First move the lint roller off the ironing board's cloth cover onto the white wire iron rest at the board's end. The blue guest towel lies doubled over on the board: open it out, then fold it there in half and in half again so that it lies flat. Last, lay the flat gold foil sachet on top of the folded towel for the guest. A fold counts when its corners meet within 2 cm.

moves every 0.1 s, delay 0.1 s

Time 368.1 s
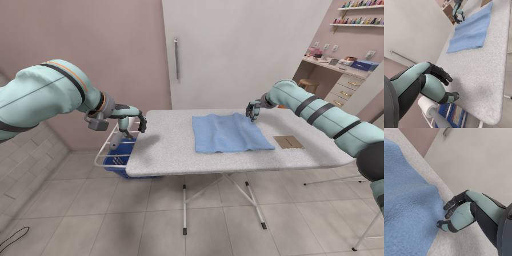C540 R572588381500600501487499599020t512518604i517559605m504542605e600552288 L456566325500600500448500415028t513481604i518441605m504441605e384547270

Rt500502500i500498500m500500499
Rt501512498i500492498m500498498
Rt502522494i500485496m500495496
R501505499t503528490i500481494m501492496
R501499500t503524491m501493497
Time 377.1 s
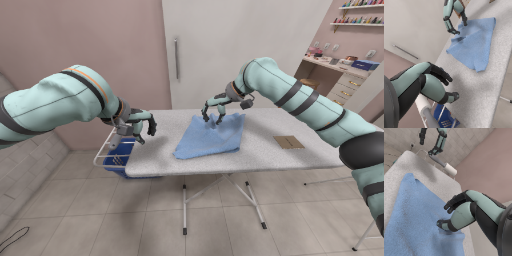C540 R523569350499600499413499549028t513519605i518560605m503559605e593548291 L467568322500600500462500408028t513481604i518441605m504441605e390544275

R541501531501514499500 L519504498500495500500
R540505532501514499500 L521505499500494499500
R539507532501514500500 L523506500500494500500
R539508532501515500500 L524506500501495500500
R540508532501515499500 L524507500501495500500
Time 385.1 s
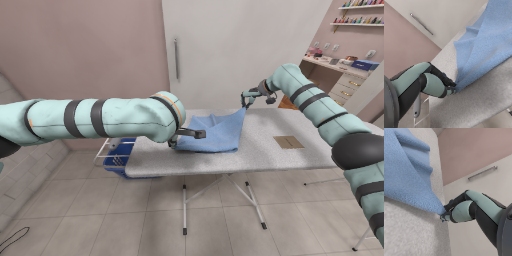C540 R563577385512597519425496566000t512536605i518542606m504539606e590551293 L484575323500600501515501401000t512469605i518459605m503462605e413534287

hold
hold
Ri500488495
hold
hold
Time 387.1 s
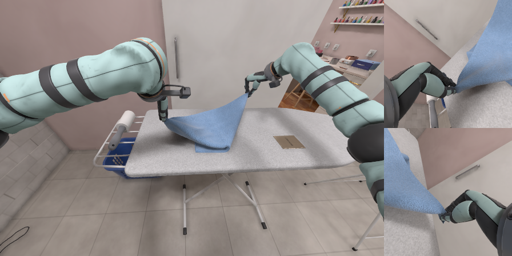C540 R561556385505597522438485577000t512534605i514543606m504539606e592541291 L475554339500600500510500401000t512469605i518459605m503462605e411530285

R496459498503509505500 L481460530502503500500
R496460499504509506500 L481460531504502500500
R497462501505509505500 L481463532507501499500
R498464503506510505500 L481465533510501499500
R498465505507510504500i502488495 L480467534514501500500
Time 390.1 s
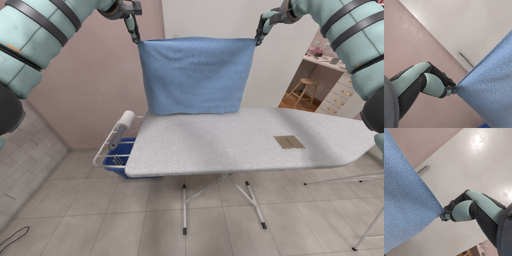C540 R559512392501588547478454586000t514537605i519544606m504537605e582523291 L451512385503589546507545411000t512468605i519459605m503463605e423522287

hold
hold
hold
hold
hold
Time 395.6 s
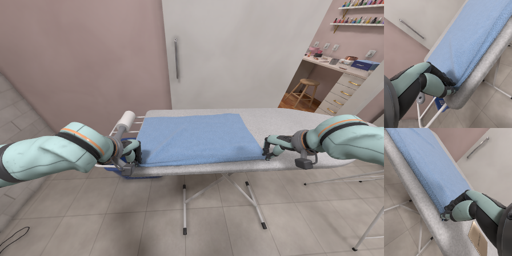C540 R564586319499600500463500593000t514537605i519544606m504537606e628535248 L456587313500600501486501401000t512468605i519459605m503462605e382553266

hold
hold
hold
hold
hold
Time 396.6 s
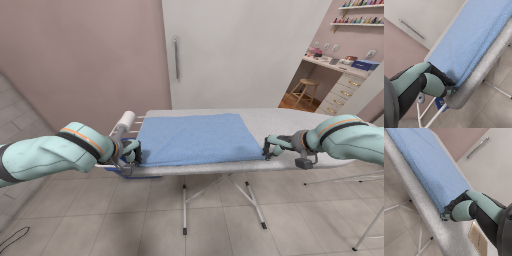C540 R564586319499600500463500593000t514537605i519544606m504537606e628535248 L456586313500600501486501401000t512468605i519459605m503462605e382553266

hold
hold
hold
hold
hold
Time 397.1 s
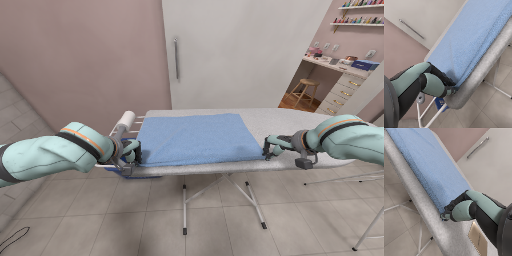C540 R564586319499600500463500593000t514537605i519544606m504537606e628535248 L456586313500600501486501401000t512468605i519459605m503462605e382553266

hold
hold
hold
hold
hold
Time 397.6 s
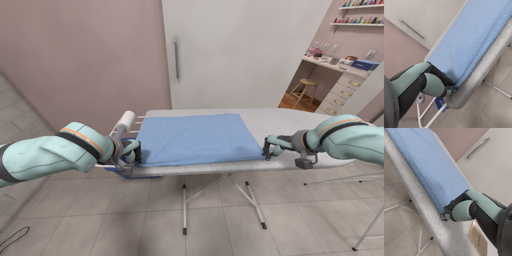C540 R564586319499600500463500593000t514537605i519544606m504537606e628535248 L456586313500600501486501401000t512468605i519459605m503462605e382553266

hold
hold
hold
hold
hold
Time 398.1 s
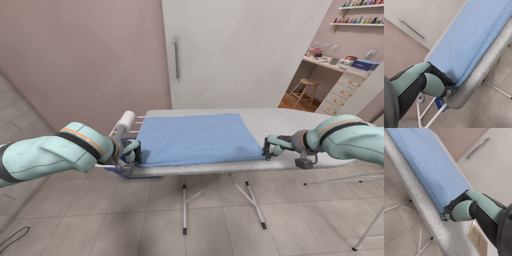C540 R564586319499600500463500593000t514537605i519544606m504537606e628535248 L456586313500600501486501401000t512468605i519459605m503462605e382553266

hold
hold
hold
hold
hold
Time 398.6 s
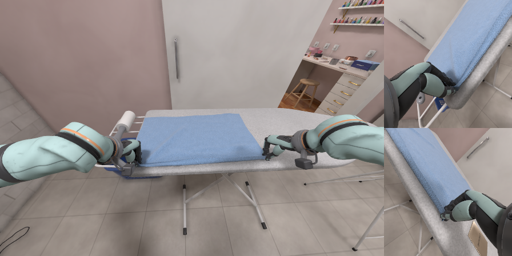C540 R564586319499600500463500593000t514537605i519544606m504537606e628535248 L456586313500600501486501401000t512468605i519459605m503462605e382553266

hold
hold
hold
hold
hold
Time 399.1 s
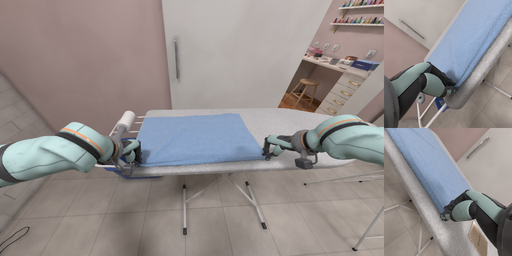C540 R564586319499600500463500593000t514537605i519544606m504537606e628535248 L456586313500600501486501401000t512468605i519459605m503462605e382553266

hold
hold
hold
hold
hold
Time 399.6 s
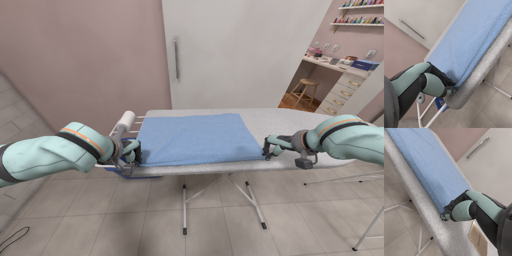C540 R564586319499600500463500593000t514537605i519544606m504537606e628535248 L456586313500600501486501401000t512468605i519459605m503462605e382553266

hold
hold
hold
hold
hold
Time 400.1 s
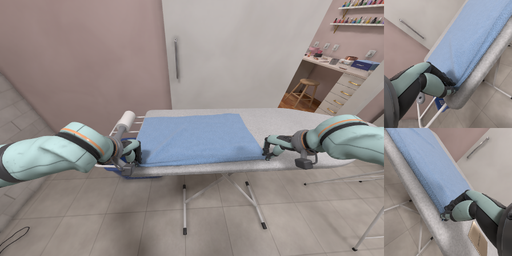C540 R564586319499600500463500593000t514537605i519544606m504537606e628535248 L456586313500600501486501401000t512468605i519459605m503462605e382553266

hold
hold
hold
hold
hold
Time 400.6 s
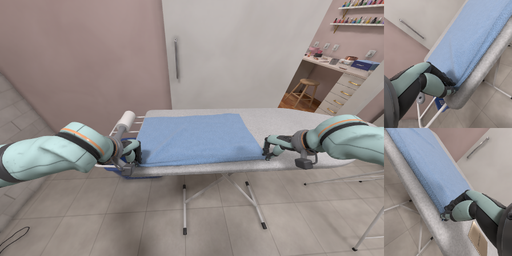C540 R564586319499600500463500593000t514537605i519544606m504537606e628535248 L456586313500600501486501401000t512468605i519459605m503462605e382553266

hold
hold
hold
hold
hold
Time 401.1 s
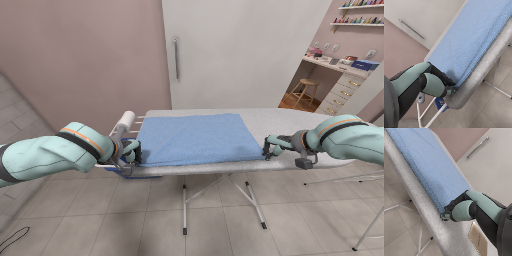C540 R564586319499600500463500593000t514537605i519544606m504537606e628535248 L456586313500600501486501401000t512468605i519459605m503462605e382553266

hold
hold
hold
R500499498500499499500t501524488i497480491m500494495 L499500497t504474488i497517492m502506496
R501499497t500509495i498493496m499504498 L499500496500501500500t503488495i499504498m501497499
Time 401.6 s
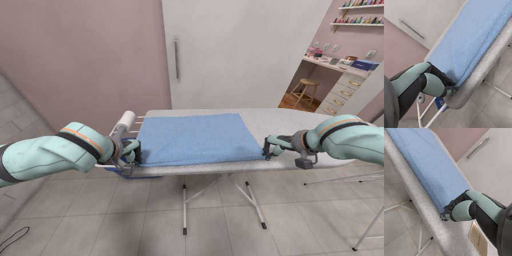C540 R564586319499600500463500593000t514537605i519544606m504538606e628535248 L456587313500600501486501401000t512468605i519459605m503462605e382553266

R501500496500499500500t499491499i499507499m499513500 L499500495500502500500t501504499i499490500m500486501
R501500495t499485500i499510499m499515501 L498500495500503500500t501510499i500485500m501482500
R502499495500499500500t498482500i500511498m500516500 L498500495t501512500i499486499m501484500
R502499495500498500500t499488500i500508500m500510500 L499500495500502500500m501492500
R501500496t500496500i500503500m500505500 L499500495500503500500t500503501i500497500
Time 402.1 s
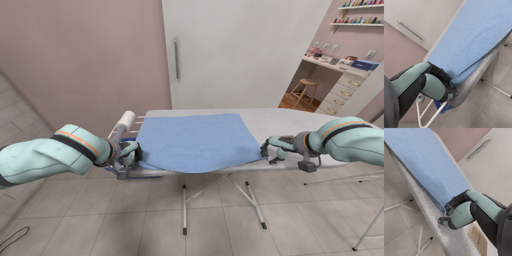C540 R564587317500600500461499592022t513522604i518556605m503556605e628534246 L455587311500600501481501402022t513478604i518443605m503443605e380553264

R501500496500499500500m500501501 L498500495500503500500
R502499495500497500500 L496499495500506500500t500499500
R503498494500496500500t500501500 L493499494499509500500
R504499493500495500500 L490499492499513499500
R505499492499493500500 L487500491500515500500
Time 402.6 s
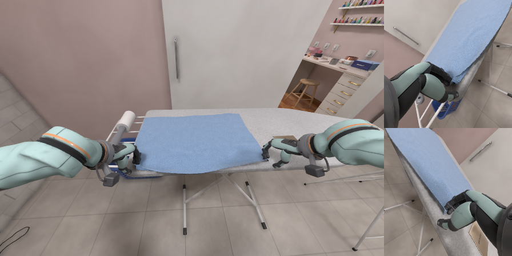C540 R566587315500600500456499590023t513522604i518557605m503557605e628531242 L452587308500600500467500406022t513478604i518443605m504443605e375554258

R505498492499493500500 L486498492501515500500
R505495494500494500500t500498500i500502500m500502500 L487495494500514500500t500503500i500498500m500498500
R505486498 L490486498500509500500
R506477503t500497500i500503500m500503500 L493477502i500498500m500498500
R506473510500504500500 L495473509500496500500
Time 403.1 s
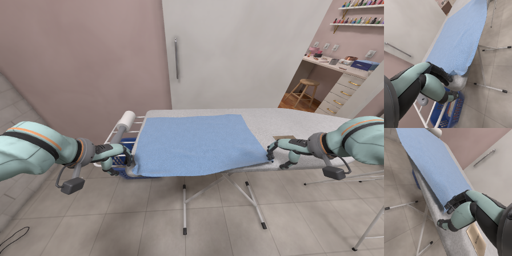C540 R569582314500600500448500586027t513520604i518560605m503559605e628526238 L446582307500600501449501414026t513480604i518441605m504441605e371549249

R505474515500508500500t500499500 L498474514500490500500
R504479515500509500500 L500479514500489500500
R503485511500507500500 L500485510500491500500
R502491505501504499500 L500491504500495500500
Ri500499500 L500496500
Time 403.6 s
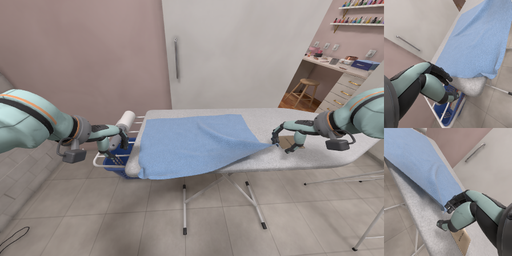C540 R571573320500600500459500591029t513519604i518561605m503560606e628529242 L445573313500600500463500407027t513481604i518441605m504441605e374545254

hold
hold
hold
hold
R500499500
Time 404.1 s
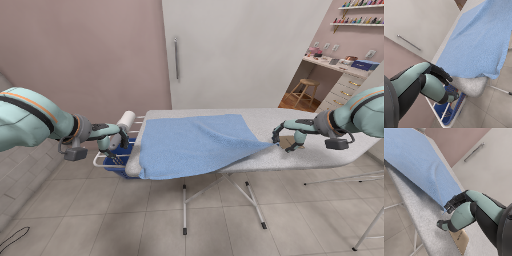C540 R571573321500600500460500591029t513519604i518560605m503560606e628529242 L445573313500600500463500407027t513481604i518441605m504441605e374545254

R501499500 L500499499
hold
hold
Ri499499500
hold
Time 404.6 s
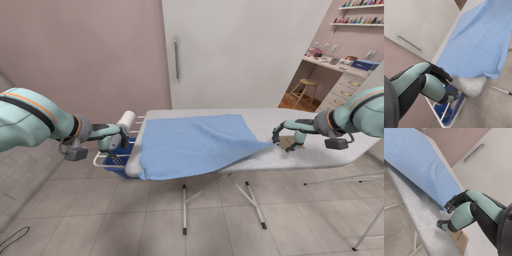C540 R571573321500600500460500591029t513519604i518560605m503560606e628529242 L446573313500600500463500407027t513481604i518441605m504441605e374545255

L500498499500499500500
R500500498 L500498502500498500500
R499502496 L501498505500496500500
R499504492500499500500i501500500 L501498510501493500500
R500506489500498500500 L502498516501489500500
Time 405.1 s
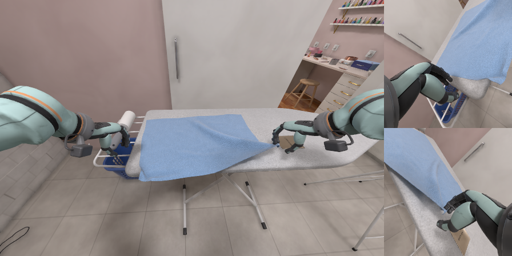C540 R571574319500600500459500591028t513519604i517559605m503560605e628528241 L446573316500600500469500405027t513481604i518441605m504441605e375545257

R499509487500497501500 L503498520500486500500
R499510487500497501500 L503498523500484500500
R499511487500497500500 L504499524500484500500
R499513487500497500500 L504500524501484500500
R498512489500498500500 L505502522501485500500
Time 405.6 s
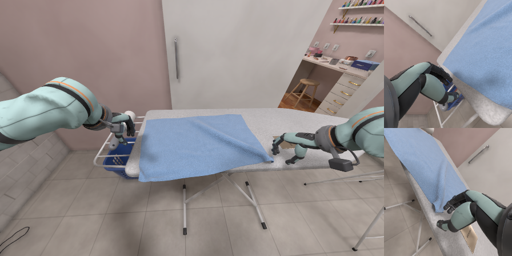C540 R570580314500600500455500589028t513519604i518559605m503560605e627525236 L448573328500600500495500400027t513481604i518441605m504441605e382545266

R498511491 L505503519501487500500
R499508494499499500500 L503502514501491500500
R499504496 L502501508500495500500
R499501497 L501500503500498500500
hold
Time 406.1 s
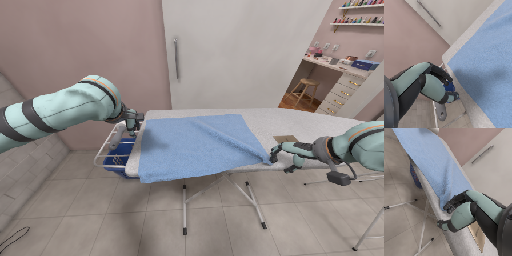C540 R570585310500600499453500588028t513519604i518559605m503560605e627524235 L450575336500600500513500401027t513481604i518441605m504441605e389545274

hold
hold
hold
hold
L499498498
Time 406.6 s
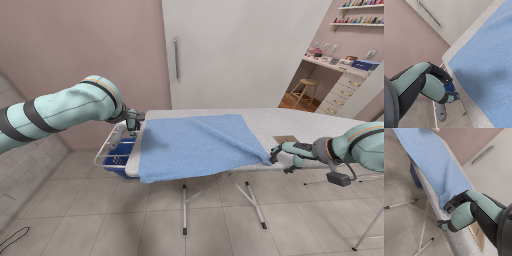C540 R570585310500600499453500588028t513519604i518559605m503560605e627524235 L450575336500600500513500401027t513481604i518441605m504441605e389545274

hold
hold
hold
Rt500499500i500502500m500499499
Rt500493501i499509501m500492495
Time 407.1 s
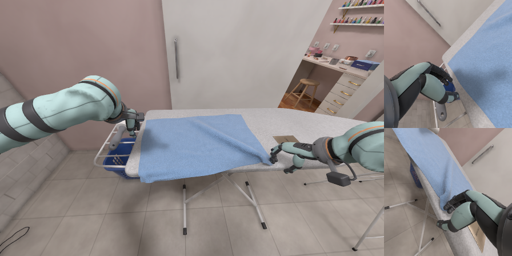C540 R570585310500600499453500588028t513519604i518560605m503560605e627524235 L449575336500600500513500401027t513481604i518441605m504441605e389545274

Rt500483501i497519501m501484482
Rt500475500i496522500m502479467
Rt500477498i496520497m501485468
Rm501495480
Rm500498491
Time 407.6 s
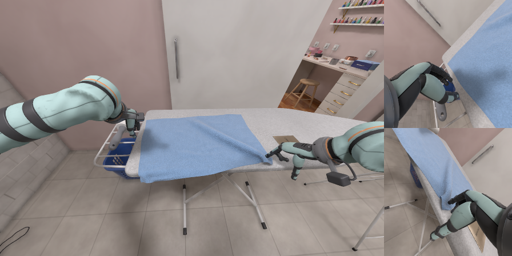C540 R570585310500600499453500588057t513492604i513586605m505537568e627524235 L449575336500600500513500401027t513481604i518441605m504441605e389545274

Rm500499495
Rm500500496
R500498499
R501494499501500500500
R501489501
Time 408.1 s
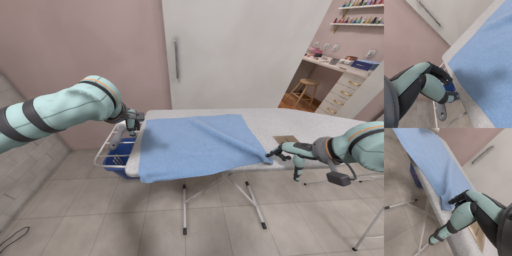C540 R570585310500600500453500588059t512489603i513585605m505537563e627523234 L449575336500600500513500401027t513481604i518441605m504441605e389545274

R501484506500502500500
R501481512500504500500 L499499499
R500481522501507500500
R499483531501509499500
R497489538500511499500e497531544
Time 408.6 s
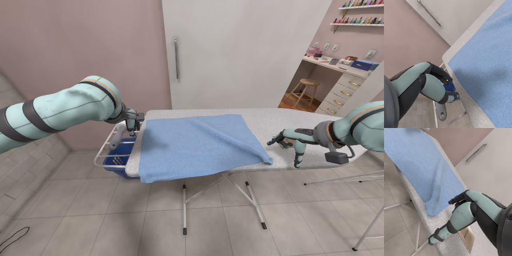C540 R570576320500600500462500592059t512489603i513585605m505537563e628530243 L449575336500600500513500401027t513481604i518441605m504441605e389545274

R494493541500512500500e492528546
R492497542501512500500
R491501541501512500500
R490503537501510499500
R491504532501508499500
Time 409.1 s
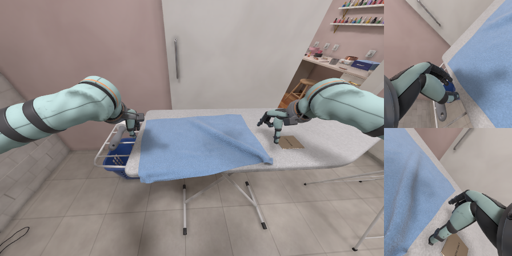C540 R567575341499600499481501598059t512489603i513585605m505537563e623541261 L449575336500600500513500401027t513481604i518441605m504441605e389545274

R493503522501506500500
R496502512501504500500
R498500505
hold
hold
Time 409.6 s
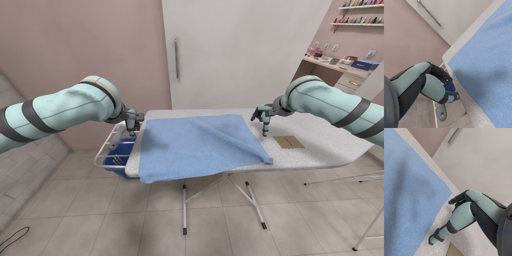C540 R565577350500600500488500599059t512489603i513585605m505537563e616545271 L449575336500600500513500401027t513481604i518441605m504441605e389545274

hold
hold
Ri501504499m500501509
Ri503504499m499511528
Ri504503499m498537540
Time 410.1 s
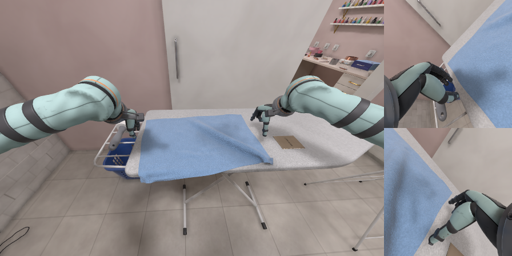C540 R565577350500600500488500599060t512489603i514587605m505537568e617545271 L449575336500600500513500401027t513481604i518441605m504441605e389545274

Ri504501500m499548531
Rm500536514
Rm500520501
Rm500510500
hold
